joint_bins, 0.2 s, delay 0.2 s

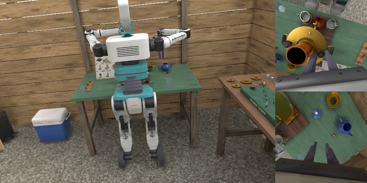R joints 98 58 -97 102 -86 89 1, 461 -300 958, 0 0 -100, 68 -74 0, 35. L joints 106 26 -92 109 105 -90 106, 386 63 1022, 0 -1 -100, -39 92 -1, 35. Torso joints 374. Base. Camera -1606 -114 1619, 89 4 -45, 0 -100 -10

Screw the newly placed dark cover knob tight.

128 128 128 128 128 128 128 69 128 128 128 128 128 128 125 45 128 128 128 128
